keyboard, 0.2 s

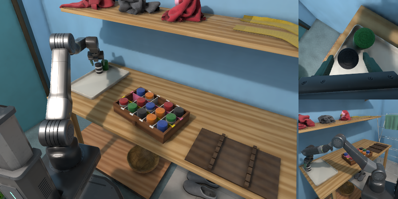R -388 687 1382, -5 91 42, 99 0 11, 74. Base. Camera 768, 0 60 80, 100 -1 0

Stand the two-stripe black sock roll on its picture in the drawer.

> x38
